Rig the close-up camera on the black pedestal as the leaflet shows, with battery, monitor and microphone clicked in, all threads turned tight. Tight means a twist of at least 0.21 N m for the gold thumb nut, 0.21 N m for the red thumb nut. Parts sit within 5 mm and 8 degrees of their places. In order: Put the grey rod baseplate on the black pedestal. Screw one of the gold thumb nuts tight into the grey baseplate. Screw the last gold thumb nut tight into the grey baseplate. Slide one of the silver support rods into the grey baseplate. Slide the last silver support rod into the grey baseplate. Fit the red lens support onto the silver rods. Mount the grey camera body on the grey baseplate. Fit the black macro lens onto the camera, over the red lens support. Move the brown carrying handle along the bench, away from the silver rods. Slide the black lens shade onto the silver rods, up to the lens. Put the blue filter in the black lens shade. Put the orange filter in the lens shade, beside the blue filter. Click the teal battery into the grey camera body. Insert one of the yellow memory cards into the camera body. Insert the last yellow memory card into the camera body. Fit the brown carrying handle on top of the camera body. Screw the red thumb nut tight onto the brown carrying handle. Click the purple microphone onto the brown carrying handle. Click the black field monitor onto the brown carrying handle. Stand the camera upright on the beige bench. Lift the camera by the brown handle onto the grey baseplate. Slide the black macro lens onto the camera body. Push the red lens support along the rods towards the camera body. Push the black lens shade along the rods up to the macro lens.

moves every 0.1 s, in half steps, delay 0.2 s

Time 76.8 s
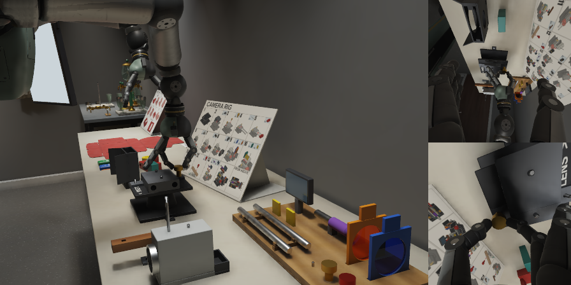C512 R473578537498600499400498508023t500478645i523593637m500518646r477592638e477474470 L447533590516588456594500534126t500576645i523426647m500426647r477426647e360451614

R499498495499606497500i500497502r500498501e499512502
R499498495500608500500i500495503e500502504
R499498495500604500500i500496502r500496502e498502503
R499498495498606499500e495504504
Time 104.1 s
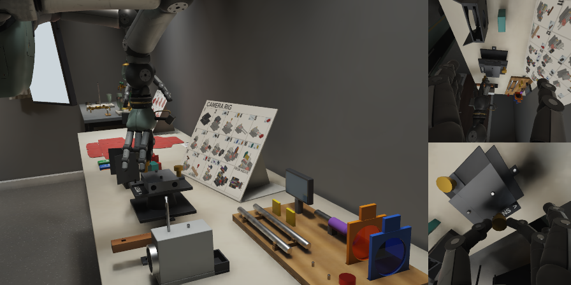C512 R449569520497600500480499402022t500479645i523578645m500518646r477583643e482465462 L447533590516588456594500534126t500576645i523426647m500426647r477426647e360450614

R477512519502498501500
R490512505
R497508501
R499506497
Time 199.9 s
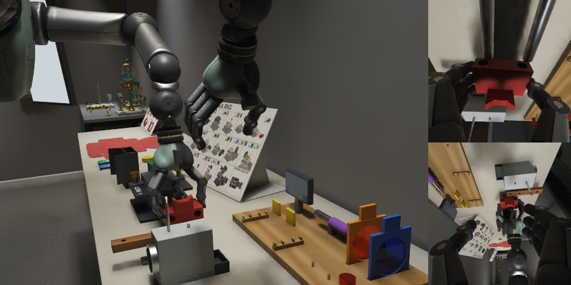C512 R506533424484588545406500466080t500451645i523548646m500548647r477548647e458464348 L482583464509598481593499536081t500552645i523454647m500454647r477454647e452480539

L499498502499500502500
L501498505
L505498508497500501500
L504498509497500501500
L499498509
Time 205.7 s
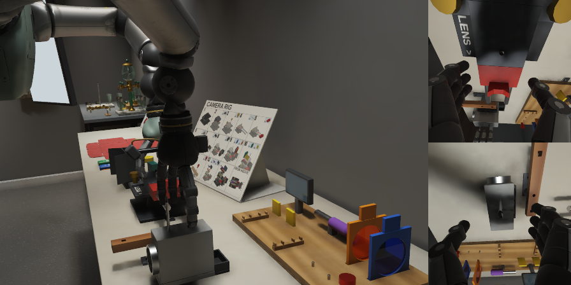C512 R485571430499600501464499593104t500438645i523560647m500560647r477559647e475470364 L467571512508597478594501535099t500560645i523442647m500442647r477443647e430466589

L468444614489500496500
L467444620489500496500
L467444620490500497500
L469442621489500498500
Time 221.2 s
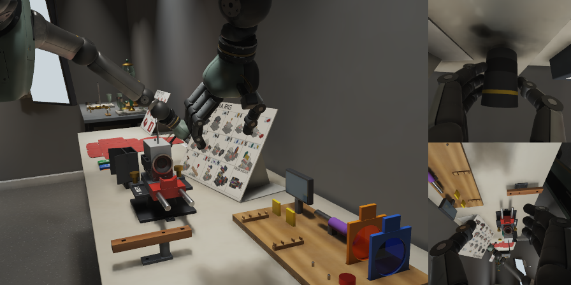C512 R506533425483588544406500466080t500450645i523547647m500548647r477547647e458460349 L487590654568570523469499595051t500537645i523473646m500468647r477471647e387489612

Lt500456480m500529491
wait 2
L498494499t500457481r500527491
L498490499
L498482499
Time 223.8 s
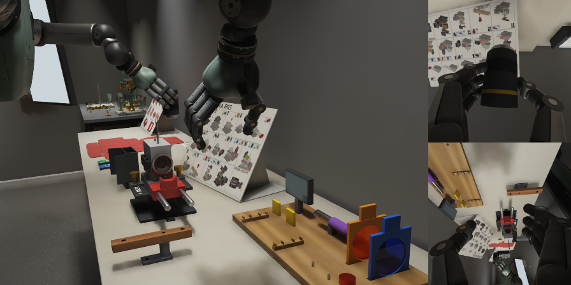C512 R506533425483588544406500466080t500450645i523547647m500548647r477547647e458460349 L462534599567570524468497595050t500536644i523473646m500468647r477472647e346471614

hold
hold
L498496499
B500499499
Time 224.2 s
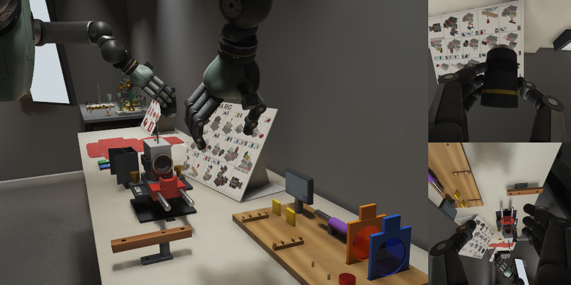C512 R506533425483588544406500466080t500450645i523547647m500548647r477547647e458460349 L461533596567570523468499595050t500536644i523473646m500468647r477472647e346471613

B504493496
B511482490
B518470482
B523459476
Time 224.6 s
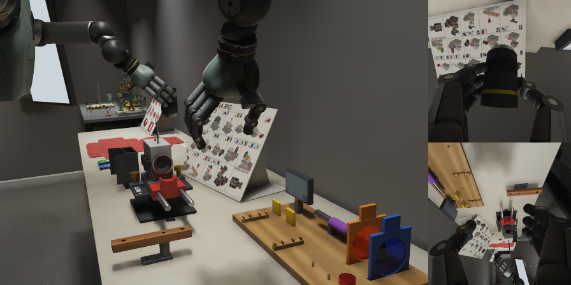C512 R507532422485588544406500467080t500450645i523547647m500548647r477547647e460460345 L464533594568570522470500595050t500536644i523473646m500468647r477472647e351471611

B527452472
B530448469
B529450470
B527453472
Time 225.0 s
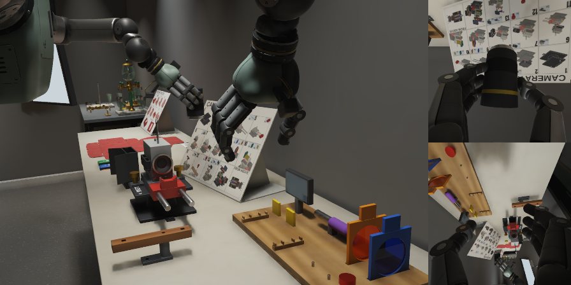C512 R523534394488588546403499475080t500450645i523547647m500548647r477547647e467460323 L494533569569571516478499598050t500536644i523473646m500468647r477472647e381471598

B523460476
L491496507499500497500 B517469481
L493498506 B511481488
hold
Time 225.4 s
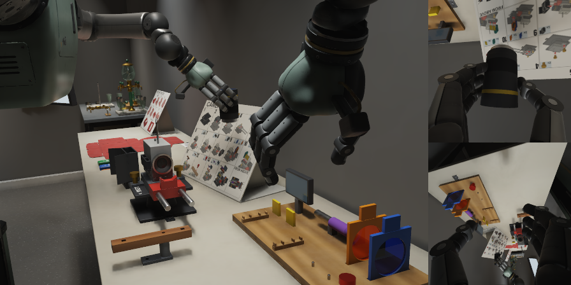C512 R532533369491588547402500482080t500450645i523547647m500548647r477547647e471460302 L517533545570570511485499599050t500536644i523473646m500468647r477472647e405471583

hold
hold
hold
hold
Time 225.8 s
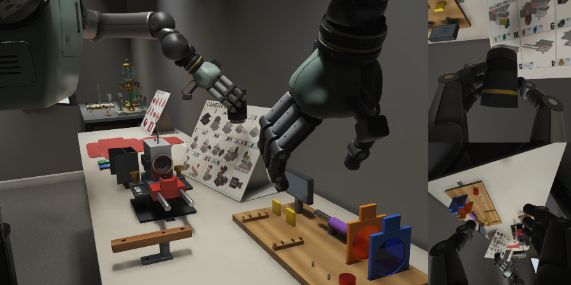C512 R532532368492588546401500483080t500450645i523547647m500548647r477547647e471460301 L518533545571570510486500599050t500536644i523473646m500468647r477472647e406471581

hold
hold
hold
hold
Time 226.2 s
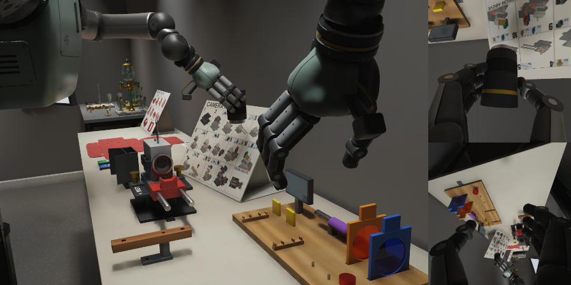C512 R533533367491588547401499483080t500450645i523547647m500548647r477547647e472460301 L519533543571570510486500599050t500536644i523473646m500468647r477472647e408471581

hold
L497502492503502503500
L500510478508504507500
L500520460514508514500
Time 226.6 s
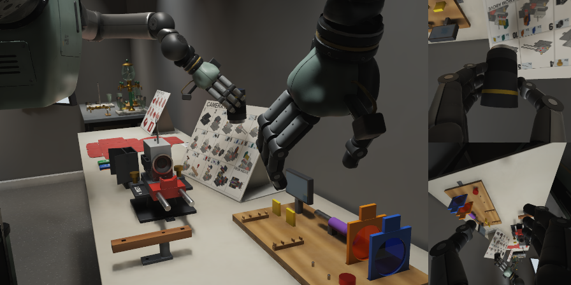C512 R532533367492588547401500483080t500450645i523547647m500548647r477547647e471460301 L518533543570571510486499599050t500536644i523473646m500468647r477472647e409471581

L499530442519512522500
L499538425525518529500
L499544414530522535500
L493546407534528541500e696466418
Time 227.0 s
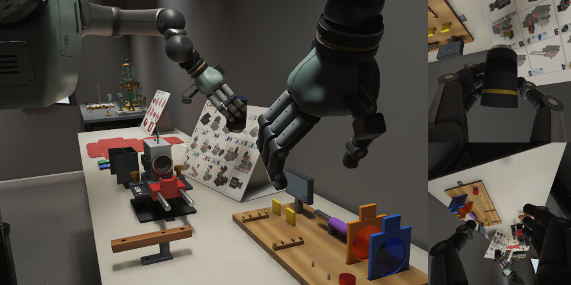C512 R532533367492588546401500483080t500450645i523547647m500548647r477547647e472460301 L518541531559579514497484599050t500536644i523473646m500468647r477472647e433467579

L484544408535530543500e682466394
L474536417536530541500e662446367
L465526429538528540500e639430350
L454520442540528541500e611432333
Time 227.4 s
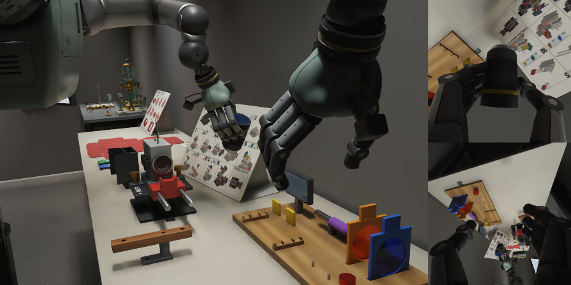C512 R533533367492588547401500483080t500450645i523547647m500548647r477547647e471460301 L515552511537590525527464589050t500536644i523473646m500468647r477472647e473458557

L437518446542530546500e591444318
L426516453543530551500e567460318
L417516460538528557500e542468321
L407518469532528562500t500459483i500523493m500528491e521474333
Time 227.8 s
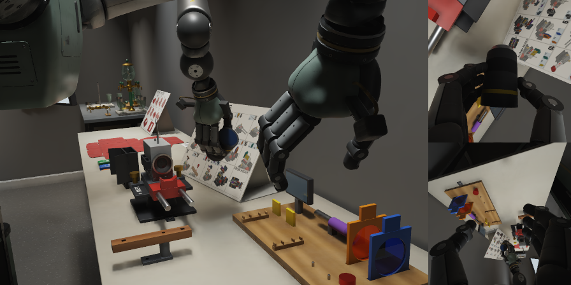C512 R532533367492588547401500483080t500450645i523547647m500548647r477547647e471460301 L503556500515587547559454566050t500536644i523473646m500468647r477472647e493446519

L401518479524526565500e506490361
L402520486516522564500e505518403
L414520489510516557500e508538441
L434522494505512543500
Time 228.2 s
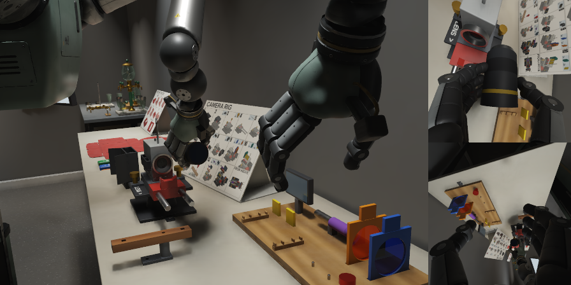C512 R532533367492588547401500483080t500450645i523547647m500548647r477547647e471460301 L480561494484574565589482542050t500536644i523473646m500468647r477472647e496445488

L456522498502508529500
L474518501502504518500
L487514501
L492512503
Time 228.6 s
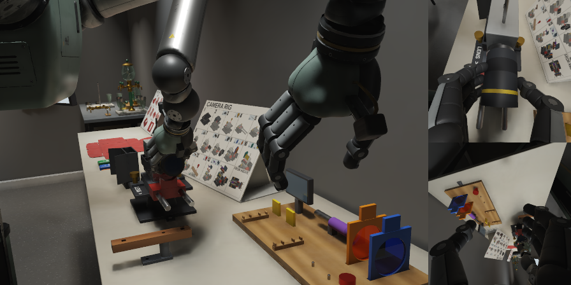C512 R532533367492588547401500483080t500450645i523547647m500548647r477547647e471460301 L472565494475569568593498537050t500536644i523473646m500468647r477472647e497453483

L494508504
hold
L496500505
hold
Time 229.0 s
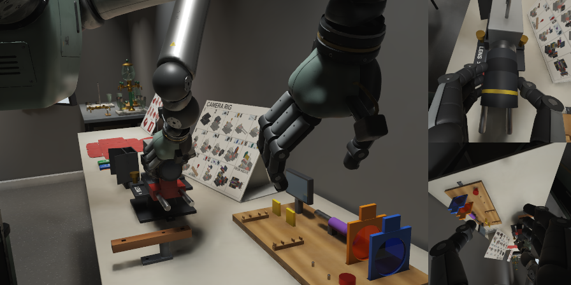C512 R532533367492588547401500483080t500450645i523547647m500548647r477547647e471460301 L471567494474569568593499537050t500536644i523473646m500468647r477472647e498455483

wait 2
L495500507
L496502511
L494502515
L497498503
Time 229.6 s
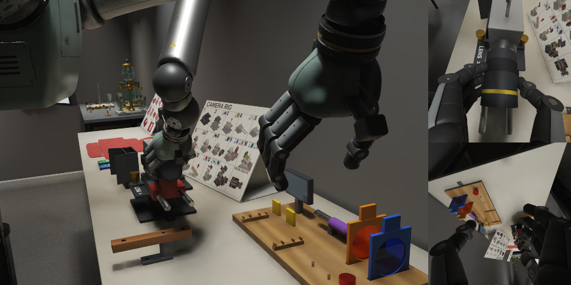C512 R532533367492588547401500483080t500450645i523547647m500548647r477547647e471460301 L471568494474569568593499537050t500536644i523473646m500468647r477472647e498455483

L497494501500500500500
hold
hold
L497498503
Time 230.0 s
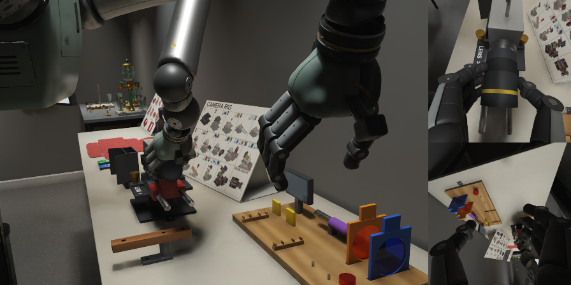C512 R532533367492588547401500483080t500450645i523547647m500548647r477547647e471460301 L471567494474569567593499537050t500536644i523473646m500468647r477472647e498455483

hold
L496498505
L496500505
L498506506499500502500
L498508506
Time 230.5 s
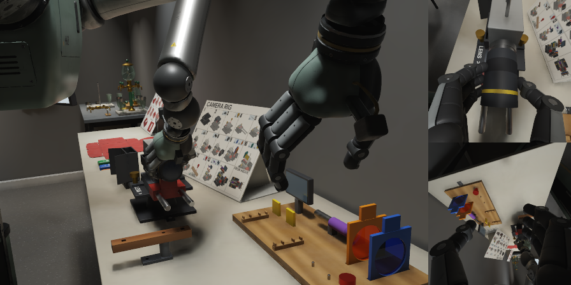C512 R532533367492588547401500483080t500450645i523547647m500548647r477547647e471460301 L471568494474569567593499537050t500536644i523473646m500468647r477472647e498455483

L498504506
L498502506498500499500
hold
L499500504
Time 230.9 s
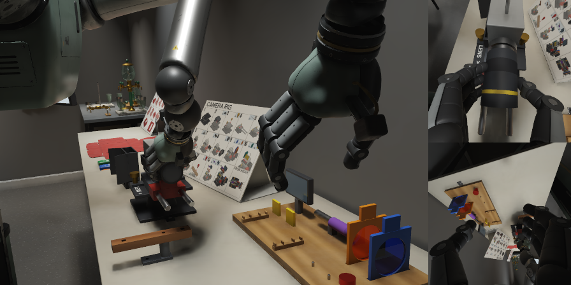C512 R532533367492588547401500483080t500450645i523547647m500548647r477547647e471460301 L472569494473569567593500537050t500536644i523473646m500468647r477472647e498456483

L497500501
hold
hold
L496498500
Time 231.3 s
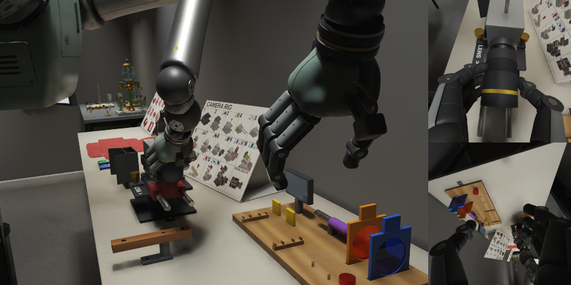C512 R532533367492588547401500483080t500450645i523547647m500548647r477547647e471460301 L472569495473569567593500537050t500536644i523473646m500468647r477472647e498456484

hold
L495498502
L495496502
hold
